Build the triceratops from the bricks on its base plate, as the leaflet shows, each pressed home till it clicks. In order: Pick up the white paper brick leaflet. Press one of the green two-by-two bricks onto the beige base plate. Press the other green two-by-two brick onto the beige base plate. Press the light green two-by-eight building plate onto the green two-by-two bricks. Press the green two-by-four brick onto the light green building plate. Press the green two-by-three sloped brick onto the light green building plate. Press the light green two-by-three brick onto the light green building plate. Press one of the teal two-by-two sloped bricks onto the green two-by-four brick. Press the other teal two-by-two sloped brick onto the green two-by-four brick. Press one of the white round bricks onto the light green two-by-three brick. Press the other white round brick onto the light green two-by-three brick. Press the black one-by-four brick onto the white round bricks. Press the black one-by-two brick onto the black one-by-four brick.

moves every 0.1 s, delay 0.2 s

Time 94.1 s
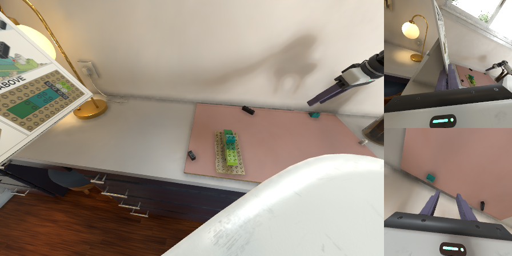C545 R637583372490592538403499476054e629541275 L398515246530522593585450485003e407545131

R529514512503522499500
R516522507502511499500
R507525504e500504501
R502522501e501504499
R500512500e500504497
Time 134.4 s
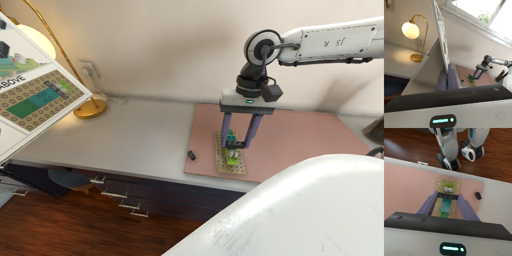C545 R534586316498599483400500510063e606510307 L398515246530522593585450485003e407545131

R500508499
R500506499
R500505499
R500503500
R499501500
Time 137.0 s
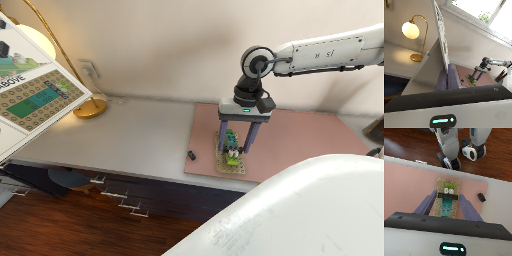C545 R534593315499598483400500510073e606511308 L397515246530522593585450485003e407545131

R500488500
R498478500501499500465
R487478501502493500500
R473484503504485500500
R457492504506477501500e453467517
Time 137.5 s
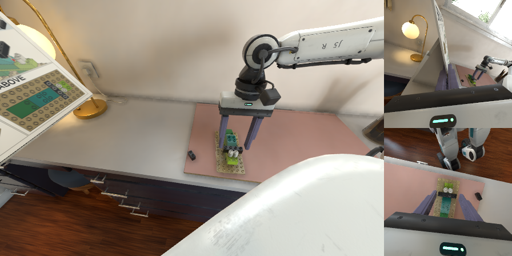C545 R533588315499599483400500509073e606510307 L398515246530522593585450485003e407545131

R446498505508471502500e443472520
R444502504508470503500e443480518
R448505503507472504500e452490514
R463514503504480504500e468506515
R479523502502490503500e482515515
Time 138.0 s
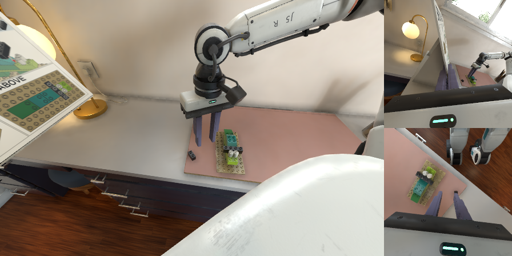C545 R507584318503600497408501461038e580494315 L398515246530522593585450485003e407545131

R492524502e491513511
R498520500e496509507
R500512500
hold
hold
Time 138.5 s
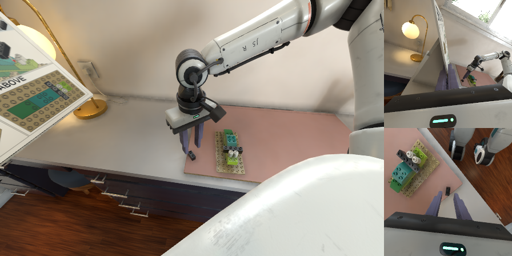C545 R499595318500600500414500448038e568498322 L397515246530522593585450485003e407545131

hold
hold
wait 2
R500512500500499500500
R500523500
R501525500
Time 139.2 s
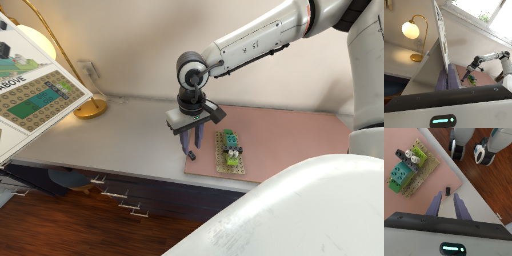C545 R499595319499600500414500448038e568499322 L398515246530522593585450485003e407545131

R500520500500500500463
R500512499
hold
hold
hold
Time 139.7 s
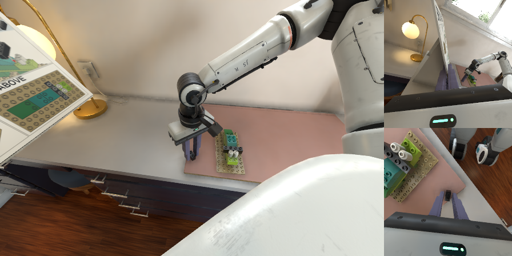C545 R499606318500600500415500447017e565502325 L398515246530522593585450485003e407545131

hold
R500498500
R500488500
R500477500e509494495
R501471500e510492493
R501470500e509490492
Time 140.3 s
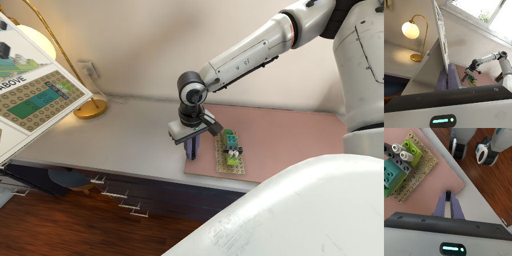C545 R499603318500600500415500448015e565501324 L398515246530522593585450485003e407545131

R500469500e507490492
R501470500500499499500e508492493
R510475499500493499500
R521482499500484500500
R533491498500476500500
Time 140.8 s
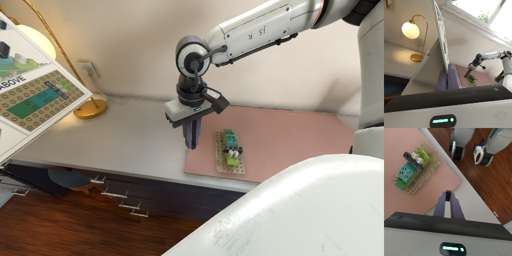C545 R499588319500600500415500447015e571496320 L398515246530522593585450485003e407545131

R541498497500470499500
R544500496500467499500
R544500497500466499500e546532488
R540501497500467499500
R535502498500471499500
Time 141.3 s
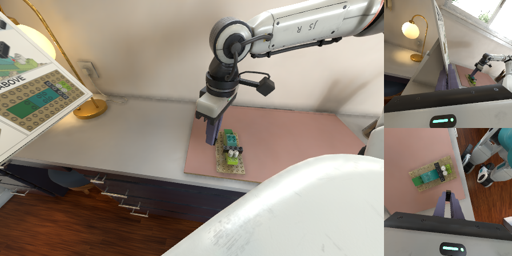C545 R517581317499600500449500414015e592503315 L397515246530522593585450485003e407545131

R525506499500481498500
R515509499500491498500
R507507500
hold
hold
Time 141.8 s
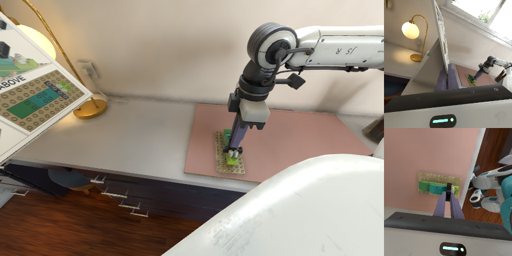C545 R533584316500600500490500401015e608518308 L397515246530522593585450485003e407545131

hold
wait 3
R500502499
R500505499
R500506499
R500505499
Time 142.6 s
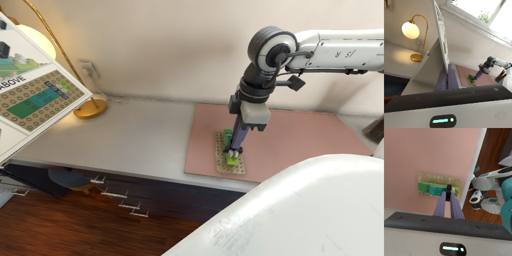C545 R534585316501600500490500401015e608518308 L398515246530522593585450485003e407545131

R500503500
R500502501
R499501501
R499501500
R500500499
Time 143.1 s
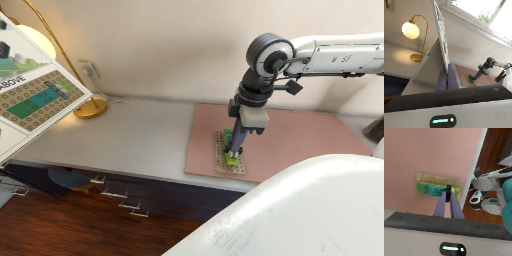C545 R534587316501600500490500401015e608519308 L398515246530522593585450485003e407545131

R501501498500500501500
R502501499
R502501500
R501502502
R500503502
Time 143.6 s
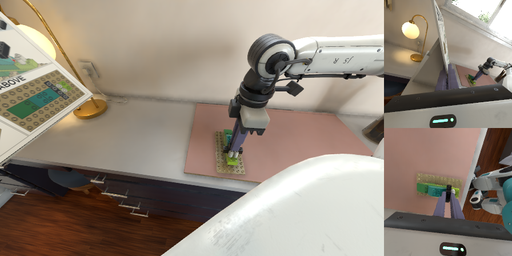C545 R534587315499600501490500401015e609520308 L398515246530522593585450485003e407545131

R500507501
R500509500
R500508500
hold
hold
